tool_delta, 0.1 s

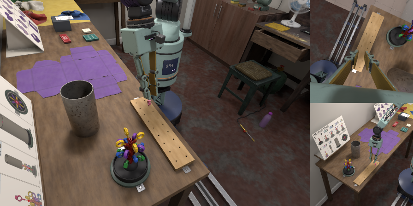R 21 452 564, 20 96 -21, -71 -1 -70, 26. Base. Camera 579, 6 67 74, 100 -8 0

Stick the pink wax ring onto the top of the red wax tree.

R485490506497507512500 B500500500
